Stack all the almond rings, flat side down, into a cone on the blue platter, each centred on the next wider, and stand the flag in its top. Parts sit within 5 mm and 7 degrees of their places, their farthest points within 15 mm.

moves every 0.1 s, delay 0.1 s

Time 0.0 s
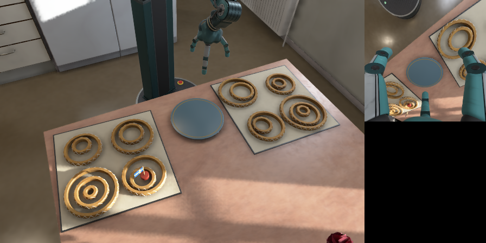C550 R525683488500600500574500432148t500416653i573542653m427542653e518606536

hold
Rt500498499i502501499m498501499
Rt500491495i508505495m492505495
Rt500483489i515509490m485509490
Rt500480486i519511487m481511487
Rt500484488i515509489m485509489
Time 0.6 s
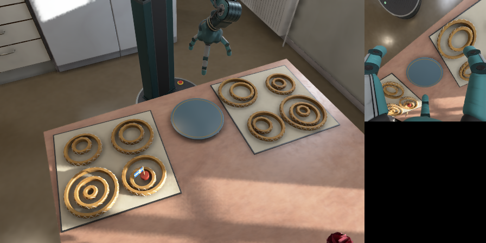C550 R525683488500600500574500432148t500404645i583548647m417548647e518606536

hold
hold
hold
hold
B501500495
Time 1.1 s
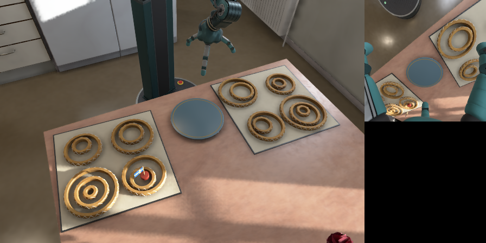C550 R525683488500600500574500432148t500391636i594554638m406554638e518606536

B503500481
B506500463
R498500499 B509500447
B511499437
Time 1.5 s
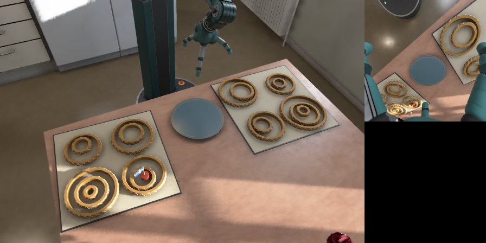C550 R519683486500600500570500429148t500391636i594554638m406554638e514606533

R498501498 B512499434
B511499438
B509500448
B506500462
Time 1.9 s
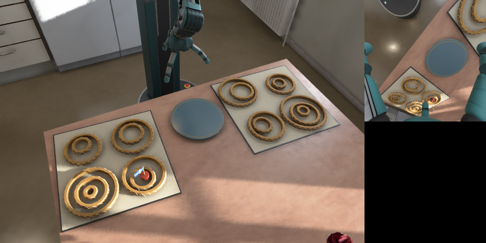C550 R493683476500600500556500417148t500391636i594554638m406554638e498606524

R502499502 B503500479
B504500498
R503499501 B509500515
B518500530
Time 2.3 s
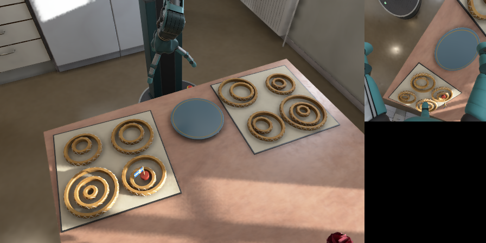C550 R483683474500600500549500413148t500391636i594554638m406554638e491606521

R504501497 B528501542
B536502554
B543502563
B547503569
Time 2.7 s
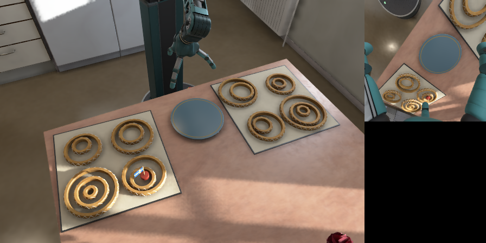C550 R507683466500600500559500419148t500391636i594554638m406554638e509606514

R502500501 B550503575
B551504577
B551504575
B549503571
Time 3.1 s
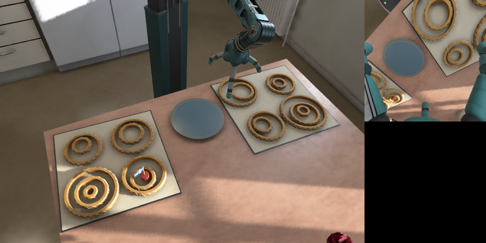C550 R553683459500600500575500434148t500391636i594554638m406554638e545606506

B544503564
B538502557
B531502546
B523501533
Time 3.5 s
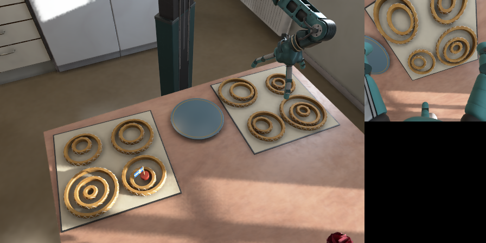C550 R596684460500600500587501450148t500391636i594554638m406554638e578606506

R496498501 B514501519
hold
R496499499
hold
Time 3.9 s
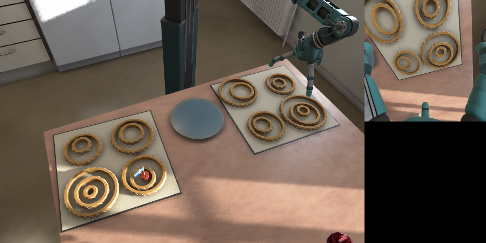C550 R610683463499600500590500456148t500391636i594554638m406554638e589606507

R498499500
hold
hold
hold
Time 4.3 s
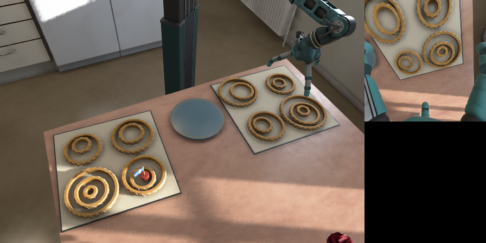C550 R608683463500600500590500456148t500391636i594554638m406554638e588606506

hold
hold
hold
hold
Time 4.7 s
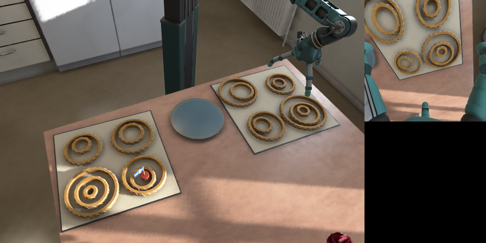C550 R609683463500600500590500456148t500391636i594554638m406554638e589606507

R502500500
R504501500500497498500
R508503499501494496500
R512503498502490493500
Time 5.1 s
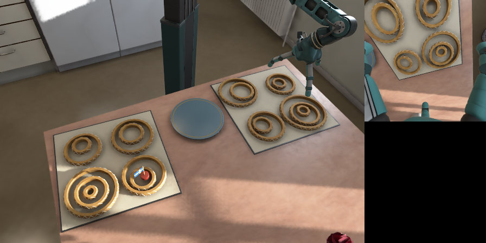C550 R610684463501600500590499457148t500391636i594554638m406554638e589605507

R515505499502486491500
R520504498502483490500e500507503
R523504499501479488500e502514503
R524504500501475487500e501518505
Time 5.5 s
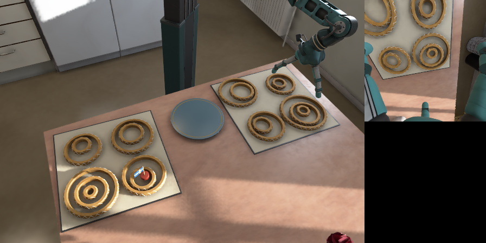C550 R616685462513599505596489475148t500391636i594555638m406554638e589610507

R524502501501471487500e500517507
R523504503500468488500e500522508
R521501502498466488500e499523508
R518501503497464489500e498524509
